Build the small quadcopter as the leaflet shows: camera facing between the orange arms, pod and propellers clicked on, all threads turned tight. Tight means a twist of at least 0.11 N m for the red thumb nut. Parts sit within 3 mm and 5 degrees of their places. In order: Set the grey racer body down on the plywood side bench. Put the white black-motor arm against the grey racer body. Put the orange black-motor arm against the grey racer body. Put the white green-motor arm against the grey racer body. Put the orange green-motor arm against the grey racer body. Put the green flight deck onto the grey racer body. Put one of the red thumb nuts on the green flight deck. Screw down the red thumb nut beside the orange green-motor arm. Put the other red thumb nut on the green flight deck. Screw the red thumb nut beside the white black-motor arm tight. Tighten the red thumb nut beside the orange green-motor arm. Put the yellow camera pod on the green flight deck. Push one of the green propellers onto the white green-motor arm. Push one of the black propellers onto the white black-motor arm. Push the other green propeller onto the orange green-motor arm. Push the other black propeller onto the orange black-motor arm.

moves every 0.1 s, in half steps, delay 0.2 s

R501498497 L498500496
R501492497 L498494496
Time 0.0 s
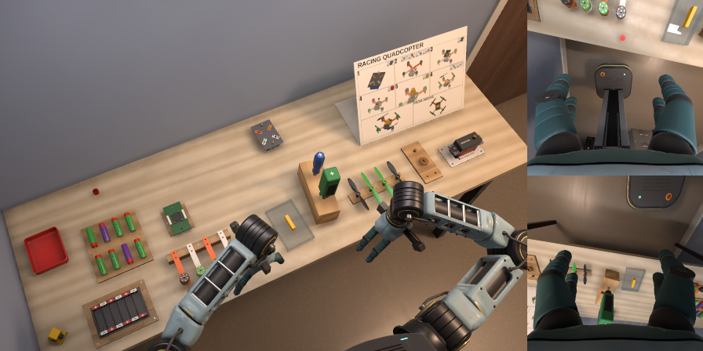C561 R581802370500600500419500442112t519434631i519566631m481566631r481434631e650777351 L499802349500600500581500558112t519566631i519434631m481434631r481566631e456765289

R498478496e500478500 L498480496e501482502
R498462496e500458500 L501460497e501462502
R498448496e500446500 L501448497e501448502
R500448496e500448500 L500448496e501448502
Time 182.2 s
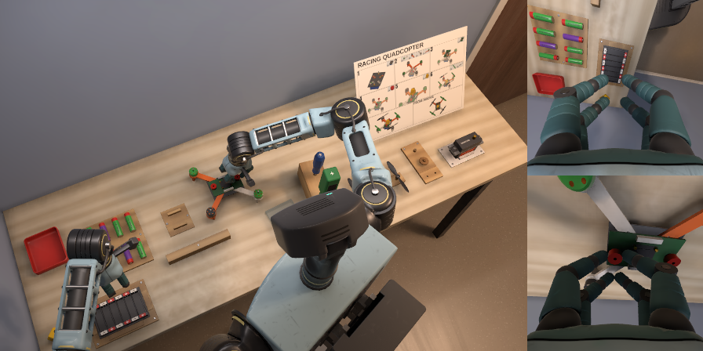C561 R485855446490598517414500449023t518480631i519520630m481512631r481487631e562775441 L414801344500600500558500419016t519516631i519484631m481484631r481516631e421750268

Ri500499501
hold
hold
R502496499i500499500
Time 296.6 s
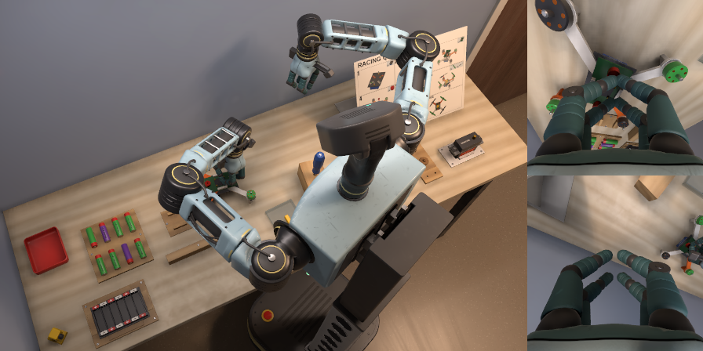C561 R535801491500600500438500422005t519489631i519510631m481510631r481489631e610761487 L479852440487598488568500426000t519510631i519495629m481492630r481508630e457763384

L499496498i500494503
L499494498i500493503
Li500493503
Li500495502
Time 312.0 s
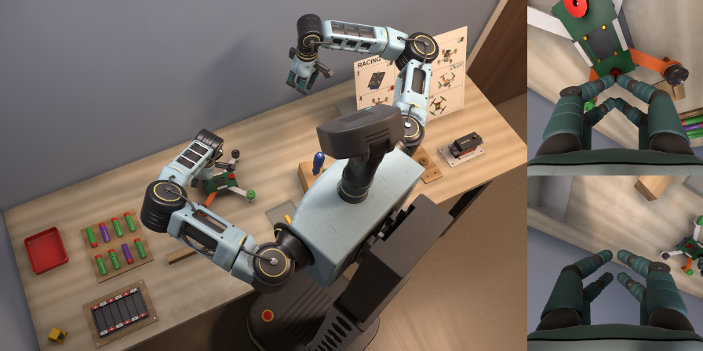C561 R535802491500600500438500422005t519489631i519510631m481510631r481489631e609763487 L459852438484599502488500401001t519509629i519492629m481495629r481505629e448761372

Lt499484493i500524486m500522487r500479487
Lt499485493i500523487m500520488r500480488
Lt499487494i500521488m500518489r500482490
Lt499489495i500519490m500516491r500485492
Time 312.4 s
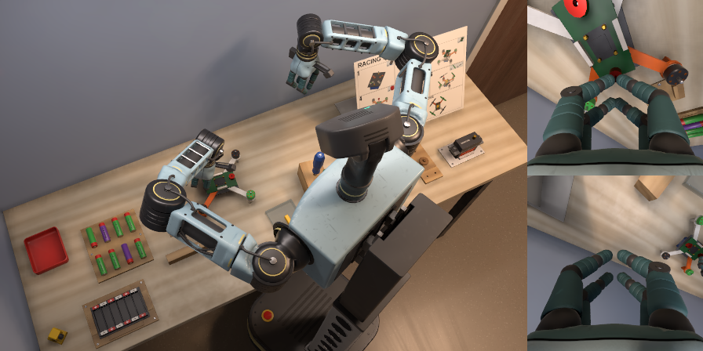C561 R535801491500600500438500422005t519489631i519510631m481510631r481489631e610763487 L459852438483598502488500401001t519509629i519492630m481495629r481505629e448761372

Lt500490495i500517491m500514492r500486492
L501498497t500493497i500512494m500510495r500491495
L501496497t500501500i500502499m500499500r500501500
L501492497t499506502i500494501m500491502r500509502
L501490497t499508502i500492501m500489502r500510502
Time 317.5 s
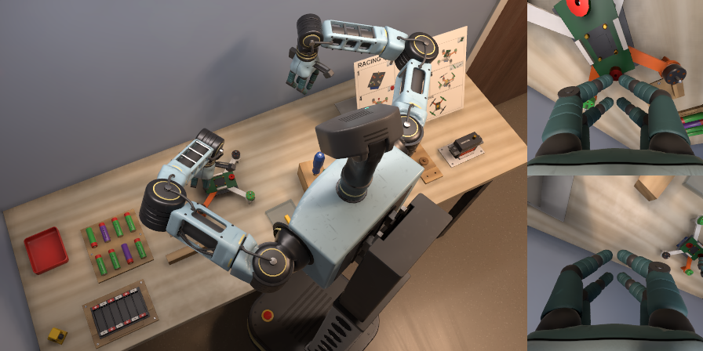C561 R535801491500600500438500422005t519489631i519510631m481510631r481489631e610763487 L459851438483598502488500401012t519515631i519486631m481487631r481513631e448760372

hold
Lm500499500
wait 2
L501488497500486500500t500511500i500489500m500488500r500512500
L501476497500470500500
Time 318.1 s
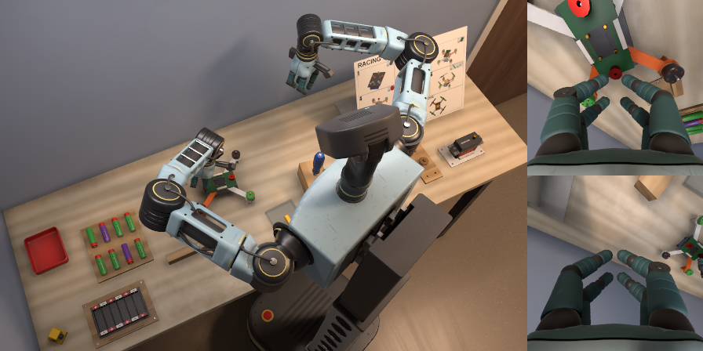C561 R535801491500600500438500422005t519489631i519510631m481510631r481489631e610763487 L459850438483598502488500401016t518516631i519484631m481484631r481516631e448760372

L499474498500436500500t500510500
L499480498500412500500e512494519
L499484498500408500500
L500484500500422500500
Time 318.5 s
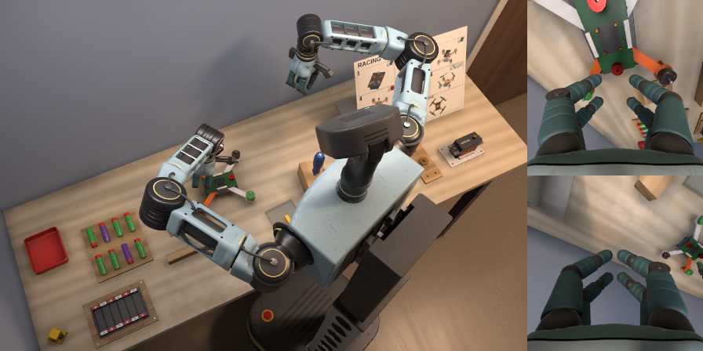C561 R535801491500600500438500422005t519489631i519510631m481510631r481489631e610763487 L459847438483598496524500403038t518527631i519473631m481473631r481527631e449759373

L499488498500450500500
hold
hold
L501500497
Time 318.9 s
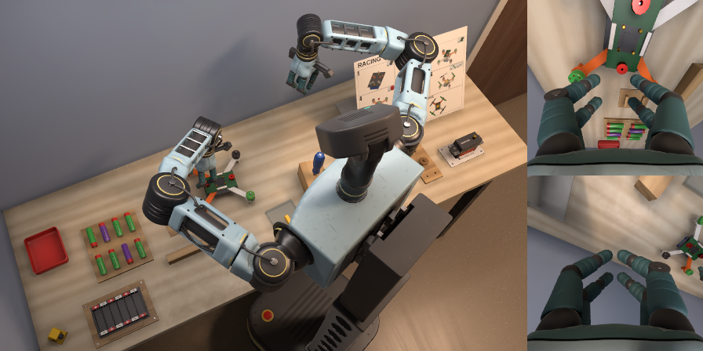C561 R535801491500600500438500422005t519489631i519510631m481510631r481489631e610763487 L459845438485598491551500414039t518528631i519473631m481472631r481527631e450758375

hold
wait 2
B500501500
B497509500
B492523500
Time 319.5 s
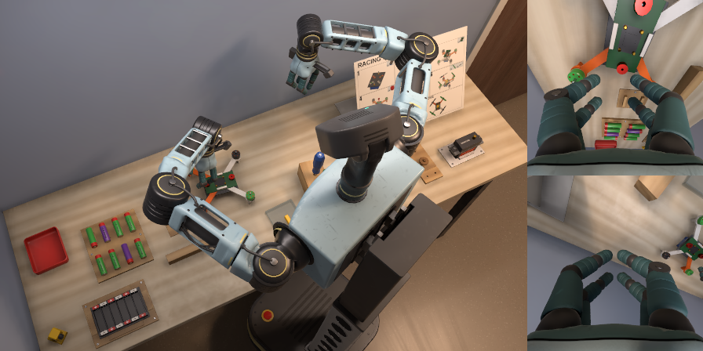C561 R535801491500600500438500422005t519489631i519510631m481510631r481489631e609763487 L459845438485598491551500414039t518528631i519473631m481472631r481527631e450758375

B486538500
B483546501
B483545501
B487536501
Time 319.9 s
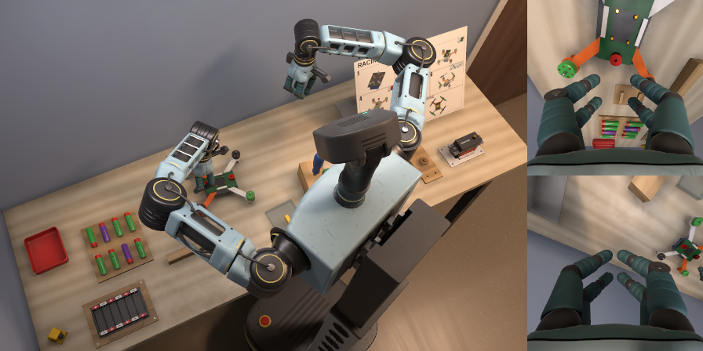C561 R529801479500600500438500422005t519489631i519510631m481510631r481489631e603763475 L453845425485598491551500414039t518528631i519473631m481472631r481527631e443758362

B492522500
hold
hold
hold
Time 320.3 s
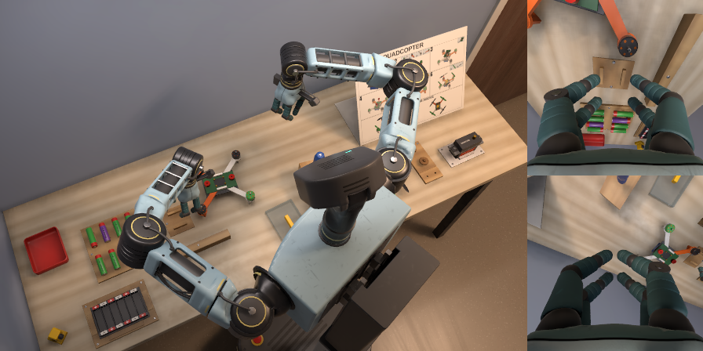C561 R523801467500600501438501422005t519489631i519510631m481510631r481489631e599763464 L447845414485599491551500414039t518528631i519473631m481472631r481527631e439758352

hold
hold
hold
hold
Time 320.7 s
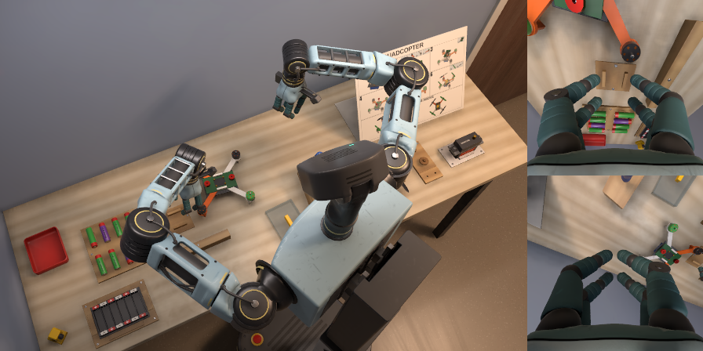C561 R525802469500600500438500422005t519489631i519510631m481510631r481489631e599763465 L448845415485598491551500414039t518528631i519473631m481472631r481527631e439758352

hold
hold
hold
hold
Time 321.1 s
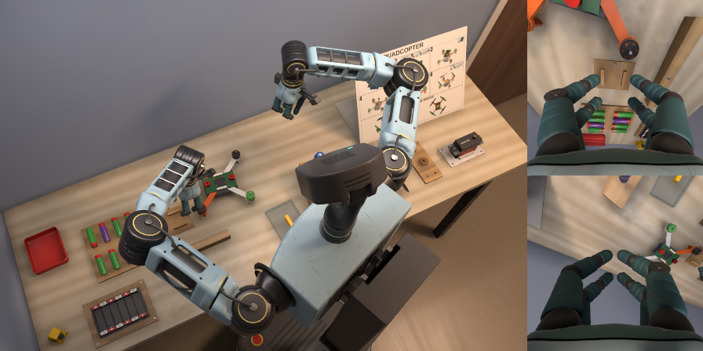C561 R524802469500600500438500422005t519489631i519510631m481510631r481489631e599763465 L448845415485598491551500414039t518528631i519473631m481472631r481527631e439758352

hold
L482496477500498500500
L463494453500496500500
L437490424500486500500
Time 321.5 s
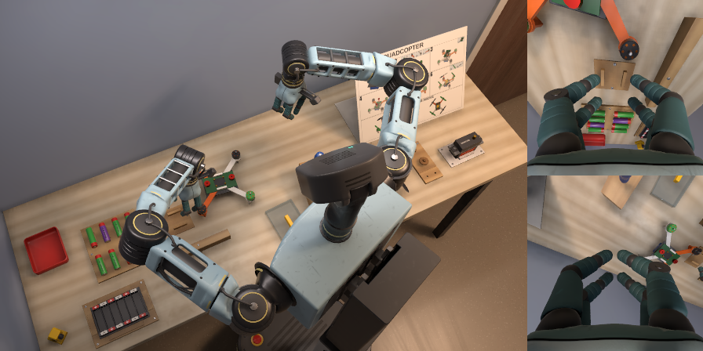C561 R524801468500600500438500422005t519489631i519510631m481510631r481489631e599763465 L448845415485598491551500414039t518528631i519473631m481472631r481527631e439758352

L421488406500476500500
L411488394500462500500
L410488395500450500500
L413490398498440501500e478492412
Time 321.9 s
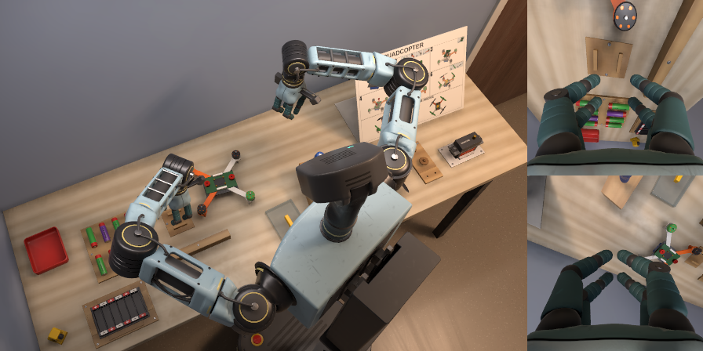C561 R524801468500600500438500422005t519489631i519510631m481510631r481489631e599763465 L436843401486599490561500420039t518528631i519473631m481472631r481527631e432756338

L418490404498430501500
L422492409498422501500e487512423
L428492413498416501500e489522429
L431494419498410501500e494516440
